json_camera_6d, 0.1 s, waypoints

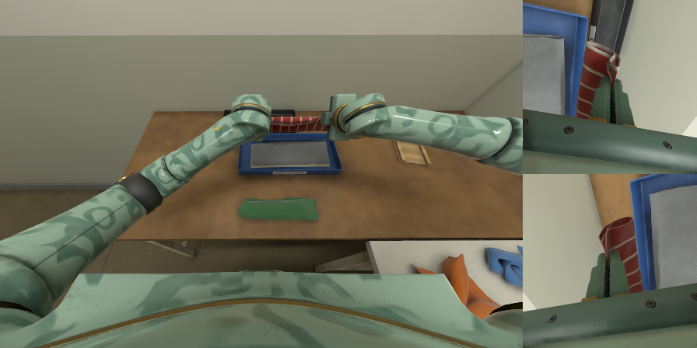R 205 -173 543, 0 -30 95, 1 95 30, 3. L -22 -172 542, 0 -31 95, 0 -95 -31, 3. Base. Head 0 58. Camera 546, 0 -53 -85
{"right": {"position": [0.205, -0.173, 0.543], "rotation": [1.000, -0.011, -0.006, 0.013, 0.954, 0.300], "gripper": 0.003}, "left": {"position": [-0.022, -0.172, 0.542], "rotation": [-1.000, -0.001, -0.005, 0.003, -0.952, -0.305], "gripper": 0.003}, "base": [0.000, 0.000, 0.000], "head": [0.002, 1.012]}

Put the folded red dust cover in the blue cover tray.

{"right": {"position": [0.210, -0.172, 0.554], "rotation": [1.000, -0.011, -0.007, 0.013, 0.950, 0.312], "gripper": 0.002}, "left": {"position": [-0.017, -0.171, 0.553], "rotation": [-1.000, -0.004, -0.011, 0.007, -0.950, -0.312], "gripper": 0.001}, "base": [-0.001, 0.001, 0.000], "head": [0.003, 1.012]}
